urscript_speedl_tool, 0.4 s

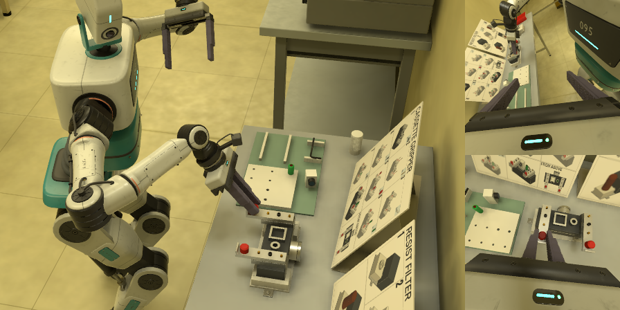R 36 1170 1163, 57 82 -9, -16 0 -99, 20. L -144 1008 1608, 5 63 -77, -93 32 20, 128. Base. Camera 1269, -1 65 76, 100 2 0

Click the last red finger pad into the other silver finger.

speedl(in_tool([0.003, 0.000, -0.005, 0.00, 0.00, 0.00]), a=5) # right
rq_move(255) # right
speedl(in_tool([0.000, 0.000, 0.000, 0.00, 0.00, 0.00]), a=5) # left
rq_move(0) # left
set_base([0.000, 0.000, 0.000])
